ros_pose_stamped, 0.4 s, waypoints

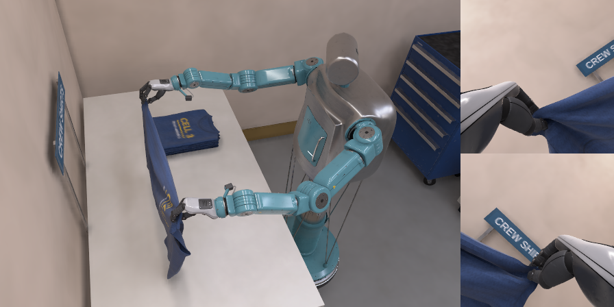R 789 -258 1272, 67 1 -74, 74 1 67, 0, tips 16 38 124, 22 53 126, 3 52 124. L 762 361 1272, 66 -19 -73, -75 -2 -67, 0, tips 14 -34 125, 17 -49 125, 4 -49 126. Base. Camera 825 1092 2258, -21 -68 -70, -96 26 4
right_pose: {position: {x: 0.7894, y: -0.2579, z: 1.2720}, orientation: {x: 0.655, y: 0.664, z: 0.255, w: 0.254}}
right_gripper: {position: 0.0000}
right_thumb: {thumb_x: 0.0157, thumb_y: 0.0385, thumb_z: 0.1238}
right_index: {index_x: 0.0219, index_y: 0.0528, index_z: 0.1258}
right_middle: {middle_x: 0.0034, middle_y: 0.0521, middle_z: 0.1241}
left_pose: {position: {x: 0.7616, y: 0.3607, z: 1.2716}, orientation: {x: -0.638, y: 0.677, z: -0.318, w: 0.185}}
left_gripper: {position: 0.0003}
left_thumb: {thumb_x: 0.0136, thumb_y: -0.0339, thumb_z: 0.1255}
left_index: {index_x: 0.0171, index_y: -0.0489, index_z: 0.1249}
left_middle: {middle_x: 0.0040, middle_y: -0.0495, middle_z: 0.1257}
base: {forward: 0.0000, left: 0.0000, turn_left: 0.000}

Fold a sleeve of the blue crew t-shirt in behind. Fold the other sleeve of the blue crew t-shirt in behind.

right_pose: {position: {x: 0.7661, y: -0.2585, z: 1.2446}, orientation: {x: 0.657, y: 0.669, z: 0.246, w: 0.245}}
right_thumb: {thumb_x: 0.0191, thumb_y: 0.0680, thumb_z: 0.1096}
right_index: {index_x: 0.0192, index_y: 0.0317, index_z: 0.1156}
right_middle: {middle_x: 0.0048, middle_y: 0.0446, middle_z: 0.1199}
left_pose: {position: {x: 0.7334, y: 0.3595, z: 1.2447}, orientation: {x: -0.641, y: 0.680, z: -0.306, w: 0.179}}
left_gripper: {position: 0.0004}
left_thumb: {thumb_x: 0.0168, thumb_y: -0.0563, thumb_z: 0.1176}
left_index: {index_x: 0.0190, index_y: -0.0356, index_z: 0.1197}
left_middle: {middle_x: 0.0048, middle_y: -0.0435, middle_z: 0.1222}
